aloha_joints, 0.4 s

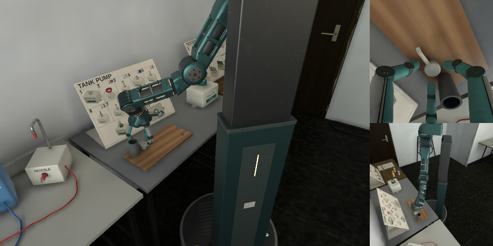R joints -90 24 53 -35 -96 -61, 140 385 54, 0 0 -100, -89 45 0, 54, tips 0 -35 153, 30 17 152, -31 18 153. Torso joints 823. Base. Camera -737 350 692, 83 -15 -54, -20 -98 -3
[-1.575, 0.412, 0.930, -0.611, -1.678, -1.063, 0.36, 0.000, -0.035, 0.153, 0.030, 0.017, 0.152, -0.031, 0.018, 0.153, 0.823, 0.000, 0.000, 0.000]

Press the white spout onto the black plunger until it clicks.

[-1.588, 0.441, 0.829, -0.615, -1.624, -1.021, 0.37, 0.000, -0.035, 0.153, 0.030, 0.018, 0.153, -0.031, 0.018, 0.153, 0.823, 0.000, 0.000, 0.000]
